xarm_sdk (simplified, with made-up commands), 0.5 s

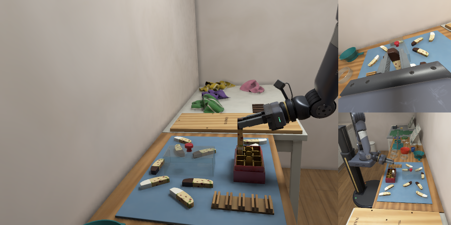R 449 -213 186, 96 9 -27, 10 -100 1, 26. Base. Camera 360 604 463, 37 -89 -27, -93 -36 -8
arm.set_servo_cartesian([448.9, -212.6, 185.5, 177.6, -74.1, 8.0])
arm.set_gripper_position(199)
base.move(0.0, 0.0, 0.0)

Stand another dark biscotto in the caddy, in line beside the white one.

arm.set_servo_cartesian([448.9, -213.7, 124.0, 177.6, -74.1, 8.4])
arm.set_gripper_position(188)
base.move(0.0, -0.1, 0.0)
